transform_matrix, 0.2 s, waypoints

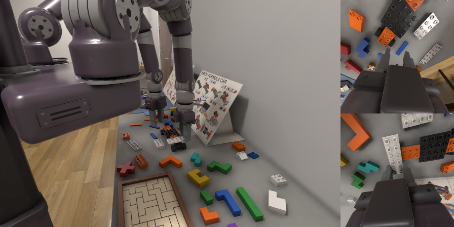R 425 -80 59, -1 0 -100, 47 88 0, 31. L 431 97 76, 0 0 -100, -100 -3 0, 39. Base. Camera -133 -529 447, 67 64 -37, 68 -73 -3
right matrix: -0.882 0.472 -0.007 0.425 0.472 0.882 0.000 -0.080 0.006 -0.004 -1.000 0.059; gripper: 0.031
left matrix: 0.034 -0.999 -0.001 0.431 -0.999 -0.034 -0.002 0.097 0.002 0.001 -1.000 0.076; gripper: 0.039
base: 0.000 0.000 0.000

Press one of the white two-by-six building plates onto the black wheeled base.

right matrix: -0.881 0.474 -0.006 0.424 0.474 0.881 0.001 -0.082 0.005 -0.002 -1.000 0.056; gripper: 0.000
